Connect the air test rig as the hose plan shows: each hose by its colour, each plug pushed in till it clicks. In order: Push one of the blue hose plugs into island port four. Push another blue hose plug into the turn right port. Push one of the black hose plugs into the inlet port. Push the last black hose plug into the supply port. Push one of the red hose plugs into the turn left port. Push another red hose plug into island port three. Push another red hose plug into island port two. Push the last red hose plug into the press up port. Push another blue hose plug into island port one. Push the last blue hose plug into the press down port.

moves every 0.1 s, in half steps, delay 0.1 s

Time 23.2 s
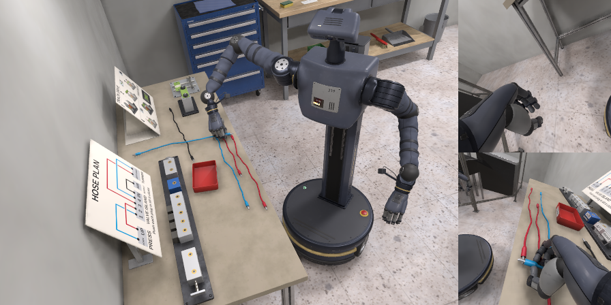C541 R458777586531595499497499400001t517534606i519556607m506543574r490540566l479539559e486687657 L632825476500600500562500579015t515468624i521438625m504438626r488437622l472435609e671752565

Ri505479485m500500497r500500497
Rt502522486m500500497r500500497l501501498e505510506
Rm500500497r500500497l501500498e509520510
Rm500500497r500500497l500500498e509522510
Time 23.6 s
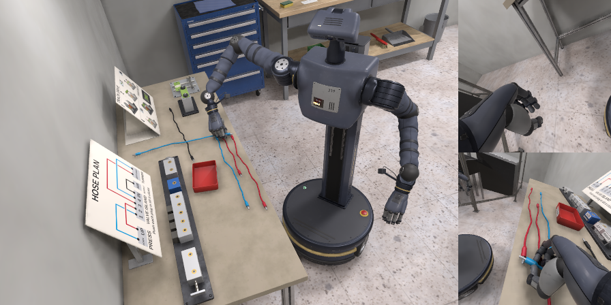C541 R458777586531595499497499400000t518535606i519556608m506544570r490540562l479540556e486688658 L632825476500600500562500579015t515468624i521438625m504438626r488437622l472435609e671752565

Re508522509
Ri505478484m500500497r500501497l500500498e514524512
Re514526512
R501490501m500500497l500501498e512524510
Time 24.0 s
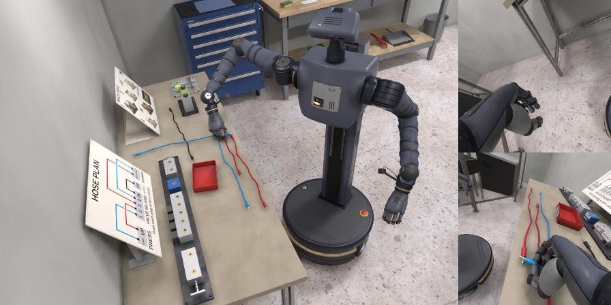C541 R458777586531595498497499400000t518535606i519556608m506544566r490540559l479540554e489693660 L632825476500600500562500579015t515468624i521438625m504438626r488437622l472435609e671752565

R500466500
R504442499500496503500m500501498r499501499
R512420495501490507500
R519406494501484510500m500501499l500501499
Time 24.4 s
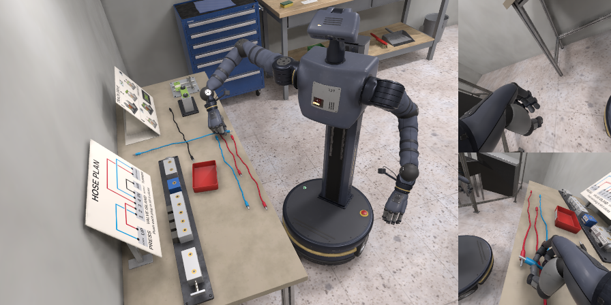C541 R459770586530595499498499400000t518535606i519556608m506544563r490541557l478541552e492695663 L632825476500600500562500579015t515468624i521438625m504438626r488437622l472435609e671752565

R529400493500482508500r500501499
R534400490500482508500
R539402489500480508500e518506511
R543402488498480510500
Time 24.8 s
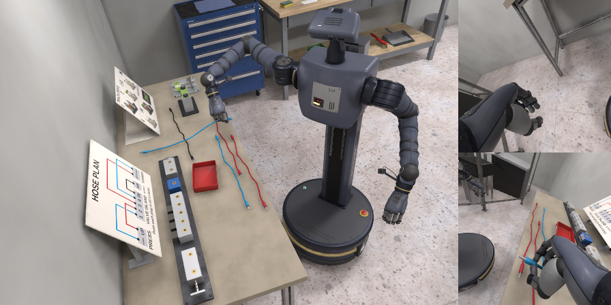C541 R464749585523597502511500401000t518535606i519556608m506545562r490542556l478541551e498693666 L632825476500600500562500579015t515468624i521438625m504438626r488437622l472435609e671752565

R543402488498482510500
R543402488497482508500
R542402489497480508500
R540404488497482508500
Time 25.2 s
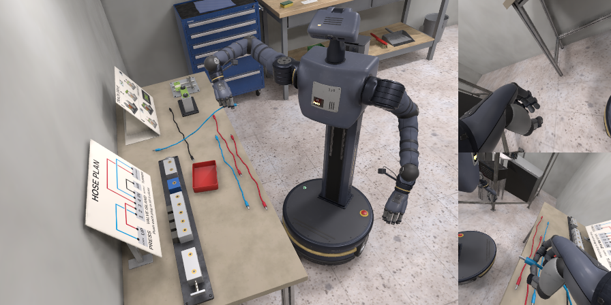C541 R473728582514599504524500403000t518535606i519556608m506545562r490542556l478542551e500694667 L632825476500600500562500579015t515468624i521438625m504438626r488437622l472435609e671751565

R542404486497486508500
R543402488495492510500
R543402488495498513500e461506476
R543402488495504515500
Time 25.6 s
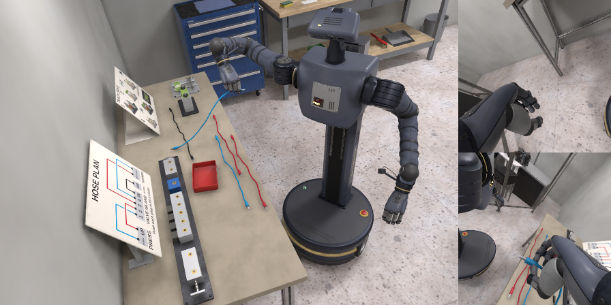C541 R481707580506600502534500406000t518535606i519556608m506545562r490542556l478542551e495694664 L632825476500600500562500579015t515468624i521438625m504438626r488437622l472435609e671751565

R540402485494506517500
R537412472494506514500
R528434445494506514500
R512462418495506515500
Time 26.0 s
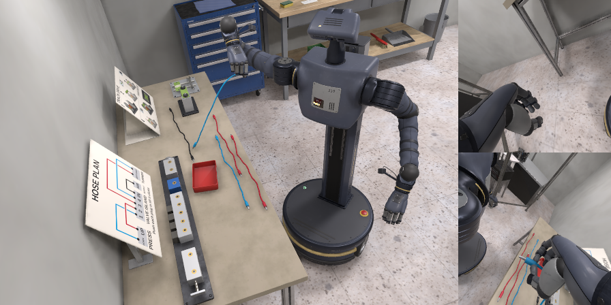C541 R490687576493600498531500405000t518535606i519556608m506545562r490542556l478542551e482694655 L632825476500600500562500579015t515468624i521438625m504438626r488437622l472435609e671752565

R496498404495508515500e420494386
R484524400495508515500e453496419
R483534404495506518500e465500429
R481536406493506520500
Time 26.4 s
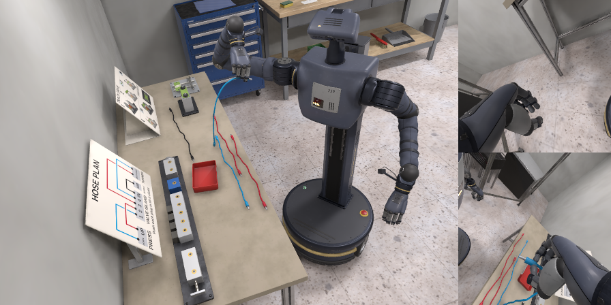C541 R489684557482598495526500403000t518535606i519556608m506545562r490542556l478542551e463692631 L632825476500600500562500579015t515468624i521438625m504438626r488437622l472435609e671752565

R480538401493508520500
R479540400495512518500
R479540400496514520500
R479538403496514522500
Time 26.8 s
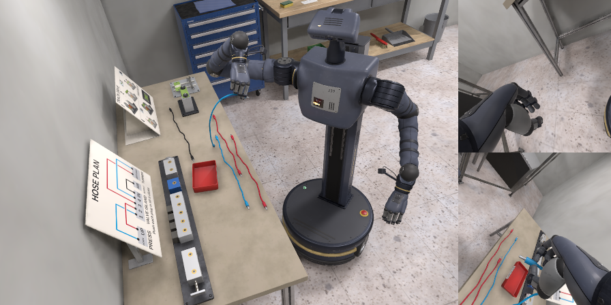C541 R484692536469595494519500402000t518535606i519556608m506545562r490542556l478542551e457694614 L632825476500600500562500579015t515468624i521438625m504438626r488437622l472435609e671752565

R477538404496514522500
R473542405496514522500
R463546409498514521500
R453550419498514521500
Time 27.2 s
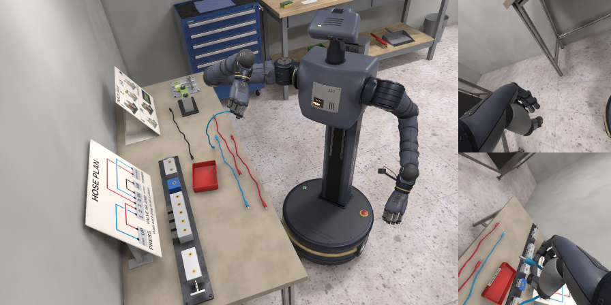C541 R479700515454589496509500400000t518535606i519556608m506545562r490542556l478542551e454696594 L632825476500600500562500579015t515468624i521438625m504438626r488437622l472435609e671752565

R442552428498514521500e503518465
R433554436499514523500
R426554443500514524500
R423556446502514523500
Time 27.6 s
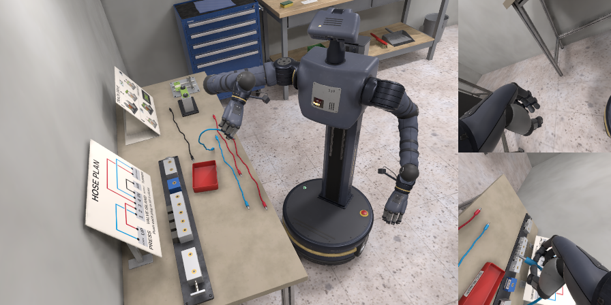C541 R467710499442581501498500400000t518535606i519556608m506545562r490542556l478542551e454700585 L632825476500600500562500579015t515468624i521438625m504438626r488437622l472435609e671752565

R422558447500514521500t501522486i505478483r500501500
R420558448502514523500
R422558447503514521500
R422558447503514521500
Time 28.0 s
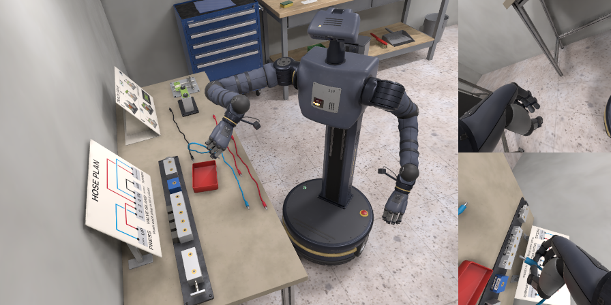C541 R450721488431572509487499401000t518535606i519556608m506545562r490543556l478542551e456705578 L632825476500600500562500579015t515468624i521438625m504438626r488437622l472435609e671752565

R422556447505514523500
R421558450505514523500
R421558450506514521500
R421560453506514521500
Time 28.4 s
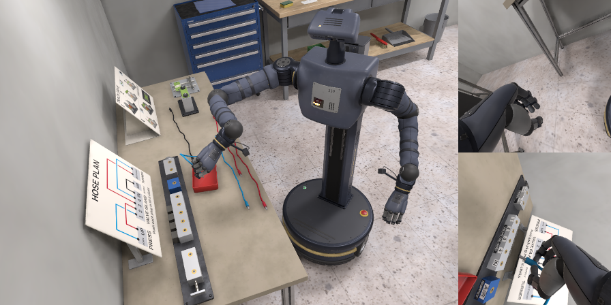C541 R434732477423560519476499403000t517535606i519556608m506545562r490543556l478542551e459711568 L632825476500600500562500579015t515468624i521438625m504438626r488437622l472435609e671752565

R421562461506512521500
R423562475506512519500
R431558493506510516500
R445552505505508514500
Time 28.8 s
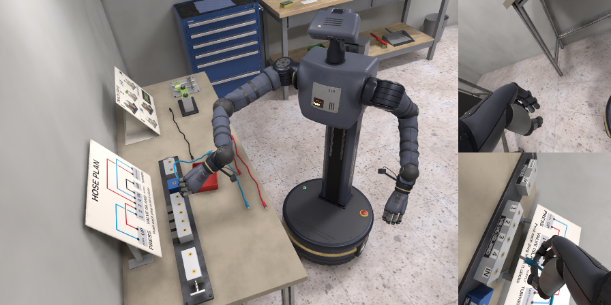C541 R418743468418549530466500406000t517535606i519556608m506545562r490543556l478542551e465716557 L632825476500600500562500579015t515468624i521438625m504438626r488437622l472435609e671752565

R457542512
R470530514
R484514509501500501500t502519488i505480485r500500499
R494504505t501515491i503484488m500501499r500501498l500501499
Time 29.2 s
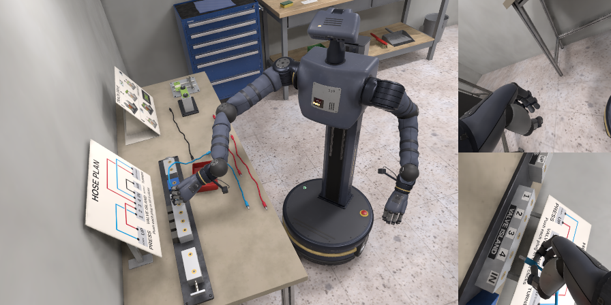C541 R409752469416543534462499407000t517535606i519556608m506545562r490543556l478542551e467719554 L632825476500600500562500579015t515468624i521438625m504438626r488437622l472435609e671752565

Rt501510495i503488492
Rt500509495i502489492
Rr499500500
hold
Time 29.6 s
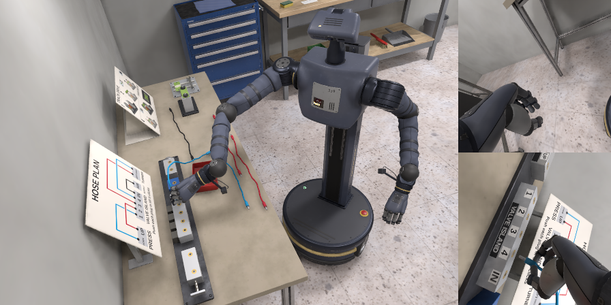C541 R408752470416542534462499407001t518535606i519556608m506546562r490544555l478542550e467719555 L632825476500600500562500579015t515468624i521438625m504438626r488437622l472435609e671752565

hold
R500500500t502511494i497490493m500499501r500500501l501499501
hold
Rt504512494i498489493
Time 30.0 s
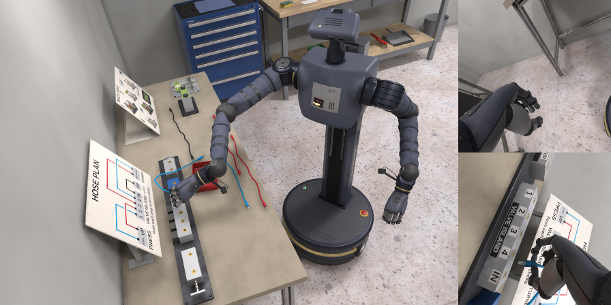C541 R408753470416542534462500407001t515535606i523555607m506546562r489544555l478542550e467719555 L632825476500600500562500579015t515468624i521438625m504438626r488437622l472435609e671752565

Ri502487492
Rt502511495i503488493
Rt501510495i502489493
hold
